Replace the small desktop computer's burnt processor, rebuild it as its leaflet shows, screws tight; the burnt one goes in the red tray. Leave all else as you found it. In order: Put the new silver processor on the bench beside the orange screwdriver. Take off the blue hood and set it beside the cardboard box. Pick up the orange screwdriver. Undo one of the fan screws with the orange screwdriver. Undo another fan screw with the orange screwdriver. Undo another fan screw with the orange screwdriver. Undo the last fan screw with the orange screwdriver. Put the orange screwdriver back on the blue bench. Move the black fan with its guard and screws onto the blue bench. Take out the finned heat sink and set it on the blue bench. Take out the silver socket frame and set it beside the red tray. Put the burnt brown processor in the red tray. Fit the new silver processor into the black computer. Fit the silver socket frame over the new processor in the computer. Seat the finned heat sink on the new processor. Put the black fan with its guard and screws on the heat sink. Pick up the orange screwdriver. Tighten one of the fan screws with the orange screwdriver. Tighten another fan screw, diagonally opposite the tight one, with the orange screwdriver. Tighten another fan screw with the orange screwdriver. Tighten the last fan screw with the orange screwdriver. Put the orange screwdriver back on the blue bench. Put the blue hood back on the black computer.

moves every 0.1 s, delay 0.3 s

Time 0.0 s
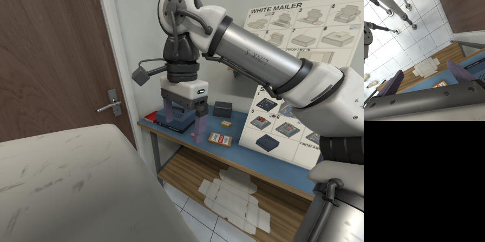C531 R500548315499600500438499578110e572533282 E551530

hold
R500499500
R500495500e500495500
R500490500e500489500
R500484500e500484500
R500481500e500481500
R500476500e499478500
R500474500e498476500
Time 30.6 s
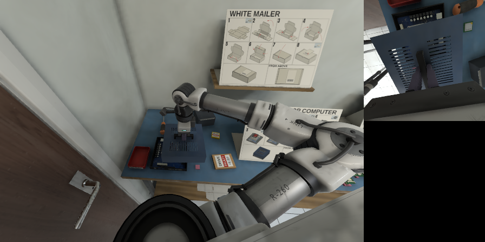C545 R505618335500600500500500600013e575555278 E484545

R551513496500496500500
R551514495500496500500
R549516496500496500500
R540523497
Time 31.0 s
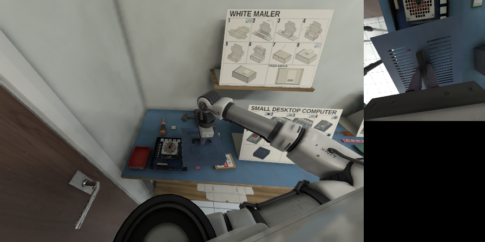C545 R527623333500600500494500600013e582561262 E484545

R528530498500498499500
R515530499
R505524500500500500500
R500517500
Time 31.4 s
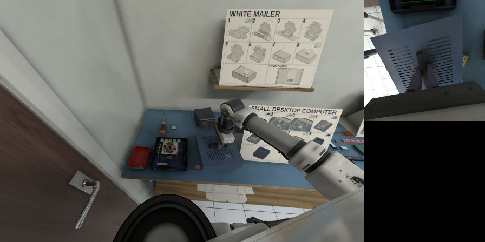C545 R546631331499600500489500599013e584567250 E484545

R499512500
R499506500
hold
hold
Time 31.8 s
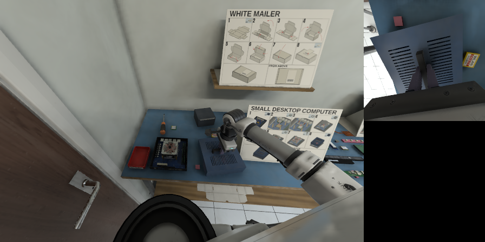C545 R550642331500600500488500599013e585572249 E484545

R500502499
R500501499499500500511
R500500499
hold
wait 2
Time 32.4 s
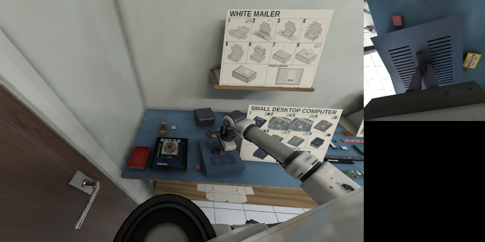C545 R550643331500600500488500599013e585572249 E484545

hold
R499499501
R499493501
R499484501
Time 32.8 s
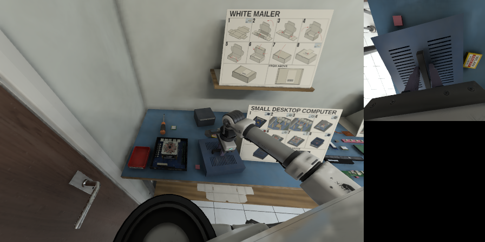C545 R550643331500600500488500599024e585572249 E484545

R494471502500502501500
R486464505500507502504
R470472513500516505500
R456486520501525508507
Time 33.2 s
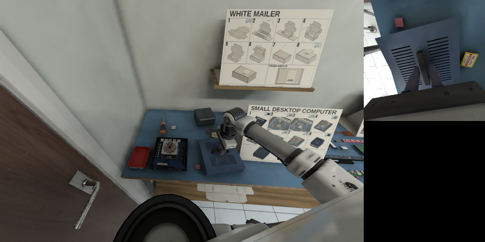C545 R550638331500600500488500599024e585571249 E484545

R448496524501529510500
R447499525502530510500
R447499526504529509503
R447498525505529509505
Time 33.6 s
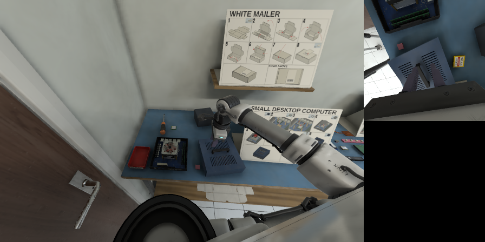C545 R536628337492600502515500599031e584566256 E484545

R448498526506529508500
R449498526506530508503
R449498527507529507500e486498535
R450498527508529507503e483498537
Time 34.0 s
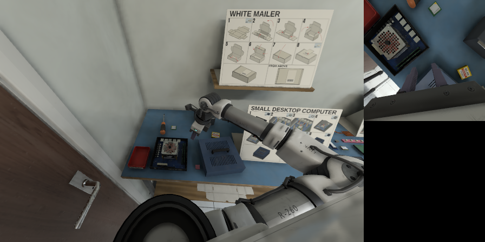C545 R514628348482598512554500584036e581567269 E484545

R450498527509529506500e477493541
R451498527510530505504e471492545
R452500527511531504500e465496549
R457503526510531503500e461498549
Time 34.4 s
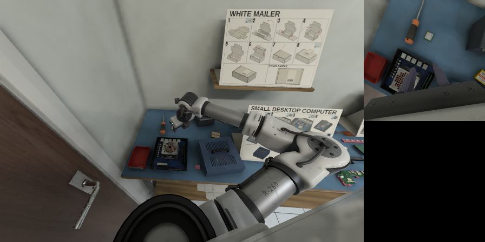C545 R493627359481594529584500554042e575566284 E484545

R466510522508523502500
R475517518505513501500
R486525513503506500500
R495529510
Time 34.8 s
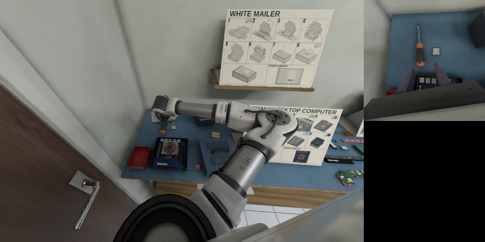C545 R474628370493588547599500514046e561564304 E484545

R499528507
R500521505
R500511502
hold
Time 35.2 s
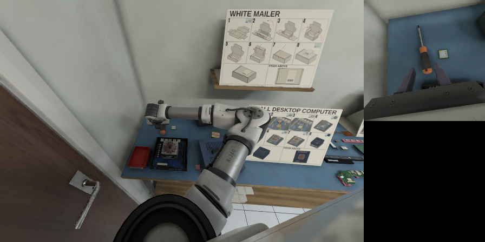C545 R469638375497587550600500506046e553569313 E484545

hold
R500500500
hold
hold
hold
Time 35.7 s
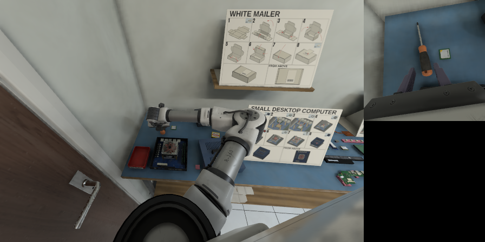C545 R469643376497587550600500506046e552572314 E484545

R500507502
R501515505
R501519506
R501517506
R500516505
R500515504
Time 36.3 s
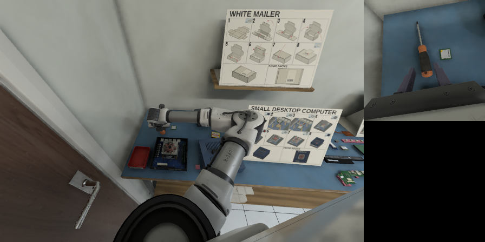C545 R469645377497587550600500506046e552574315 E484545

R500513504
R500511503
R500507502
R500503501
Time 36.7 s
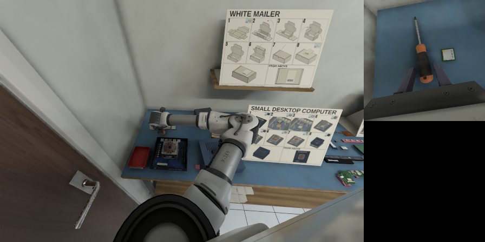C545 R469652379497587550600500506046e551578315 E484545

hold
R500500500500500500460
R500500500500500500460
R500500500500500500460
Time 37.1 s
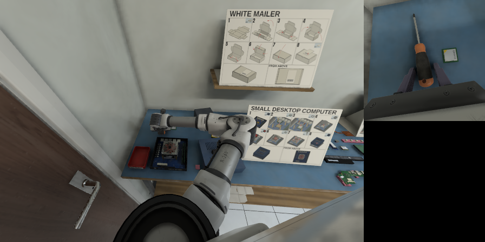C545 R469656380497587550600500506046e550580316 E484545

hold
R500499500500500500461
hold
hold
R500500500
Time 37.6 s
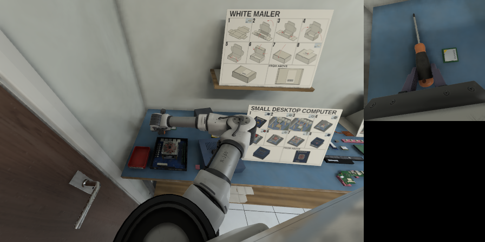C545 R469656380497587550600500506033e550581316 E484545

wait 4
R500491497
R500481495499500500500
R499473493496501500500
R498472492493502500500
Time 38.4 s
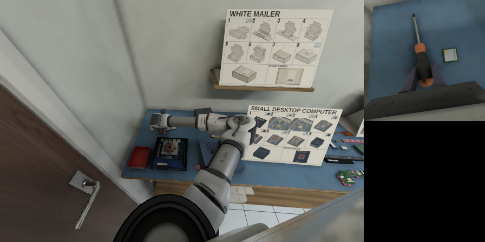C545 R469656380497587550600500506032e550580316 E484545

R497474492488503499500
R497478493484504499500
R495480494482504499500
R495481494482505500500
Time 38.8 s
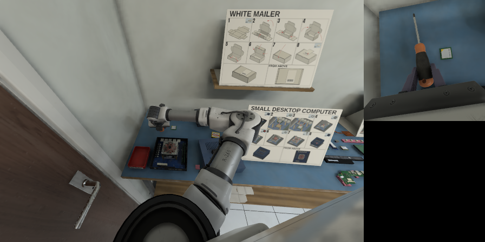C545 R469645377498590543600500504032e551575315 E484545

R494480494482505500500
R495479494482505501500
R495479494483504501500
R494479494483504501500
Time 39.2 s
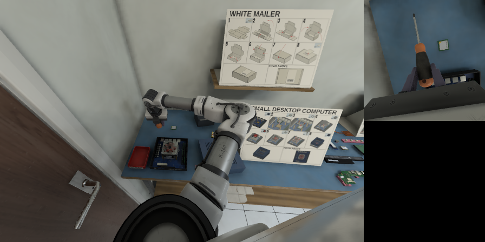C545 R467636375500598519600500498032e545570319 E484545

R494480494482505501500
R494480494482505501500
R494481494482505502500
R494482495483504503500
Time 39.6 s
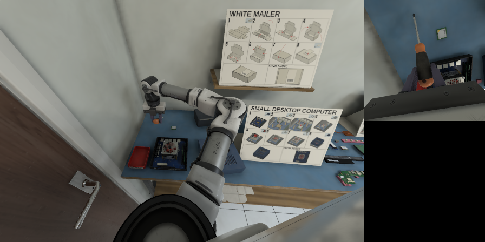C545 R464628372499600493600500491032e538568323 E484545

R495485495483504503500
R494486495483505502500e482498507
R494487496483507503500e483493506
R494487497485509503500e488492503
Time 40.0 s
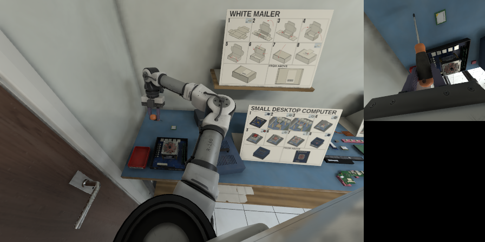C545 R462620370494595468599501485032e531568326 E484545

R494489498486511504500e492495502
R493491498486511504500e493500502
R492493499486511505500
R492495499487512505500
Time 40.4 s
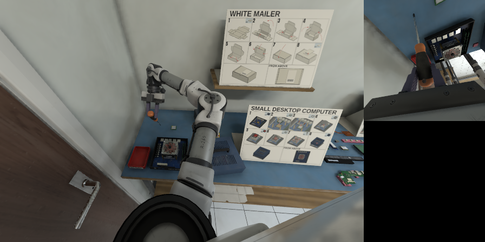C545 R460614368486584448596500474032e525566329 E484545

R493497500487512506500
R494498500487512506500
R494498500487511507500
R494498500488511507500
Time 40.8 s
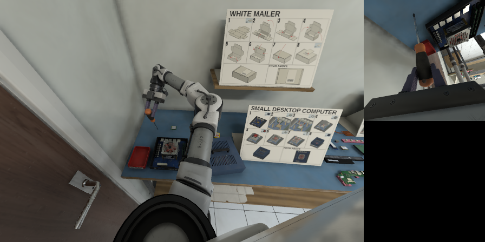C545 R456612368470571437591500458032e523569330 E484545

R494498501489511507500
R494499501490510507500
R494502501492509507500
R494504501493508506500
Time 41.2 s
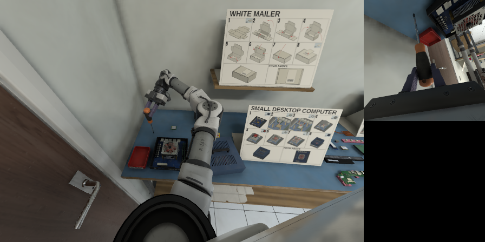C545 R454611368453555431582500443032e524575330 E484545

R494506501493507506500
R495507501494507506500
R496506500495506505500
R497504500496504503500
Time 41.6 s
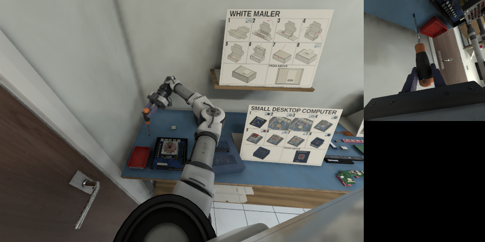C545 R451612368440542432575500433032e528582328 E484545

R498502500498502502500
hold
hold
hold
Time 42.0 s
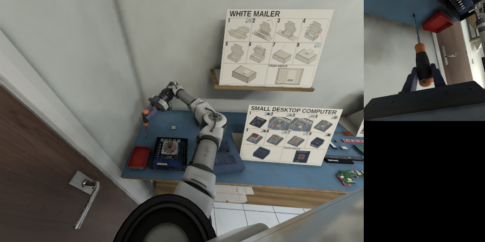C545 R450614369432534434570500428032e530587327 E484545

R500501500500500500505
R500503500
R500505500
R500505500
R500505500
R500505500
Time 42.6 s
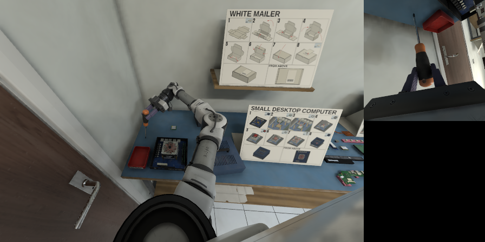C545 R450615369432534435569500428032e530588327 E484545

R500506500
R500500500
hold
hold
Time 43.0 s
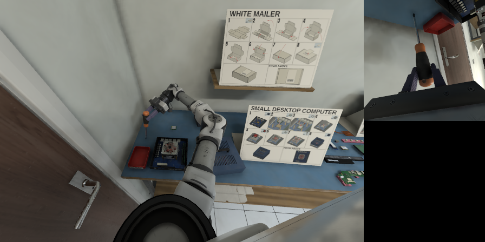C545 R450617369432533435569500428033e530589327 E484545

hold
hold
hold
R502502502505500495500
R505503504510500490500
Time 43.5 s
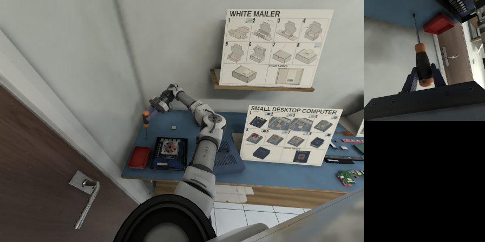C545 R450617369432534435569500428033e530589327 E484545

R507505506513500487505
R507505507513500486500
R506505507513500487500
R506505507513500487500
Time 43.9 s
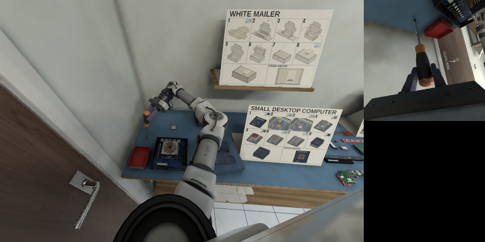C545 R451617370435545438569500428033e531586327 E484545

R507506506513500486500
R507505506513500486505
R507505506512500486500
R507505507512500487500
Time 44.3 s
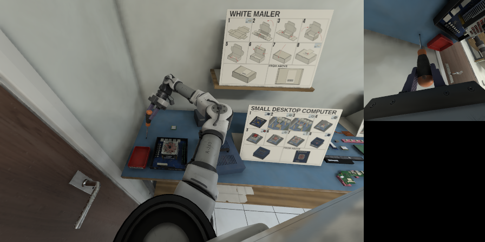C545 R453619373446566448569500428032e532576327 E484545

R506505506513500487500
R506505506513500487500
R504503504508500491500
hold
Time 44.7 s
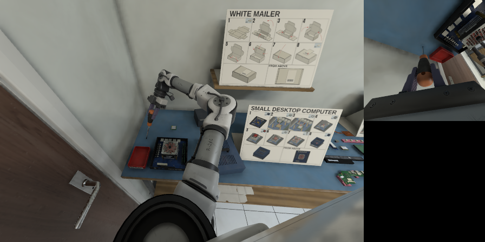C545 R456621375460583461569500428032e533567326 E484545

R500501501501500499500
hold
hold
R501493498502501498490
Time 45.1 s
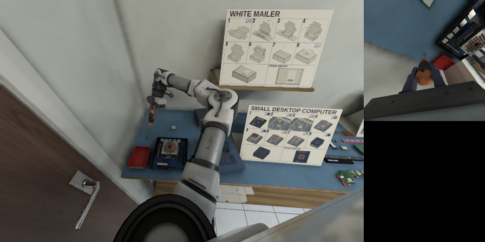C545 R458622376468589469569500428031e532561325 E484545

R502483496504503496500
R504467493506504494500
R506457491506505493500e507469486
R507451489507506491500e509478487
R509452486507507490500e511488489
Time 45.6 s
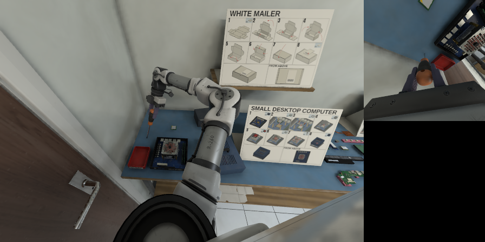C545 R458619375470591472568500427031e533558323 E484545

R511461478507510491500e517491486
R515473469506513492500e523494483
R518486461504515493500e529501481
R519495457503516494500e530503479
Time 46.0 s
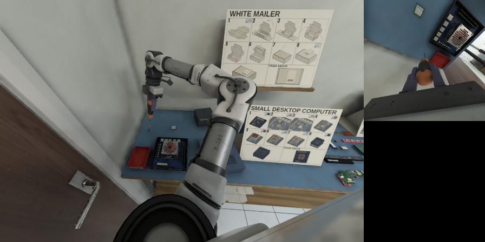C545 R461600371480597484561500421031e537548318 E484545

R520501455502517494500e528495474
R520502453501517494500e526496474
R520501452501517494500e524500476
R520501454501517494500e520496475
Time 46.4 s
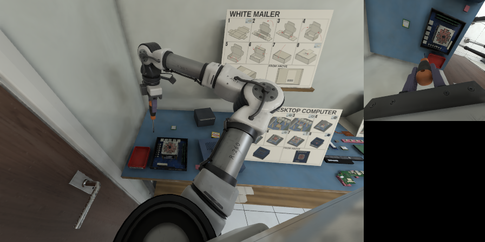C545 R468593356488599495544501410031e548547310 E484545

R516503463500514495500
R512506472500510496500
R506511484499505498500
R502513493499502499500
